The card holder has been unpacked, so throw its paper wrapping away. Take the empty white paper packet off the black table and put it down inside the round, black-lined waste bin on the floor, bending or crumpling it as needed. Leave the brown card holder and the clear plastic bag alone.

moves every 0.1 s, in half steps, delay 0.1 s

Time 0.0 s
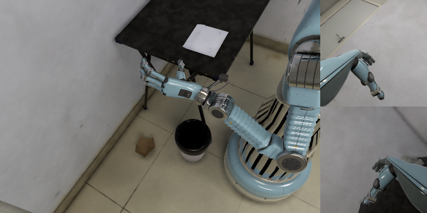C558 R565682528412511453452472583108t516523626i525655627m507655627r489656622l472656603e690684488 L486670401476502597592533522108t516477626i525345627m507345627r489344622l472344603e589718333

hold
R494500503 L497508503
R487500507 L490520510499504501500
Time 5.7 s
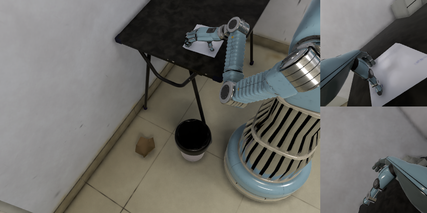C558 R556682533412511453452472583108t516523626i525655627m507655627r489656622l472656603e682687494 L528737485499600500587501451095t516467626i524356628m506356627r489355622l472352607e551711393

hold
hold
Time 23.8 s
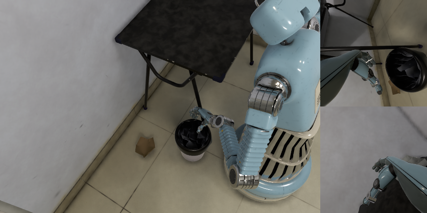C558 R556682533412511453452472583108t516523626i525655627m507655627r489656622l472656603e678721502 L521824423442577474511476404092t516465627i525356628m507357627r488355623l472352606e556757328

hold
hold
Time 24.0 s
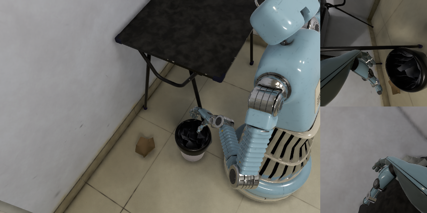C558 R556682533412511453452472583108t516523626i525655627m507655627r489656622l472656603e678721502 L521824423442577474511476404092t516465627i525356628m507357627r488355623l472352606e556757328

done
